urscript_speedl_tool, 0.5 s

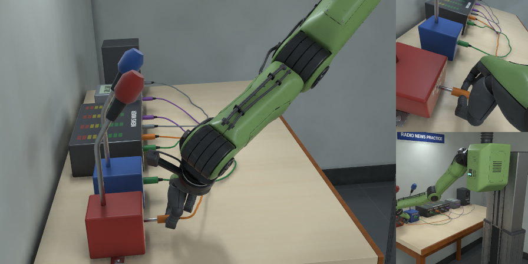R -73 527 839, -32 94 -7, 0 7 100, 2, tips 16 34 106, 19 57 108, 7 45 62, -10 43 56. Base. Camera 1361, -1 38 93, 100 3 0

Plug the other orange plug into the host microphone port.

speedl(in_tool([0.004, -0.001, 0.002, 0.01, 0.00, 0.00]), a=5)
rq_move(255)
set_thumb([0.003, 0.016, -0.010])
set_index([0.004, -0.010, -0.013])
set_middle([0.000, 0.000, 0.000])
set_ring([0.000, 0.000, 0.000])
set_base([0.000, 0.000, 0.000])
